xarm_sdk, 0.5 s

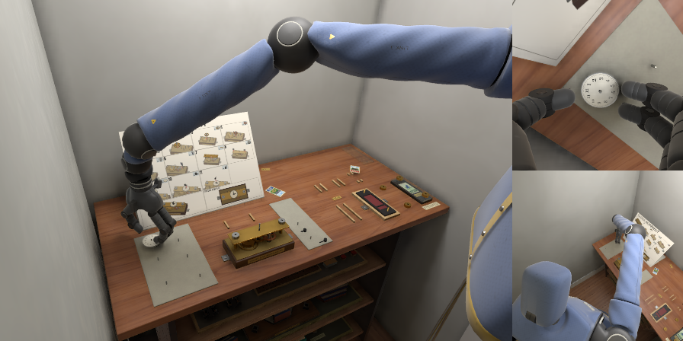R 960 87 898, 0 0 -100, -99 -14 0, 54, tips 0 -39 163, 15 37 165, -15 38 165. Base. Camera 293 612 1630, 42 -74 -53, -86 -52 4
arm.set_servo_cartesian([959.8, 87.0, 897.8, 179.9, -0.2, -81.7])
arm.set_gripper_position(300)
arm.move_thumb(0.0, -38.8, 163.0)
arm.move_index(15.2, 37.4, 164.7)
arm.move_middle(-15.2, 37.5, 164.6)
base.move(0.0, 0.0, 0.0)

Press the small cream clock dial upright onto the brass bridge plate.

arm.set_servo_cartesian([959.1, 87.8, 896.0, 179.9, -0.2, -81.8])
arm.set_gripper_position(298)
arm.move_thumb(0.0, -38.6, 163.7)
arm.move_index(15.2, 37.1, 164.9)
arm.move_middle(-15.2, 37.2, 165.1)
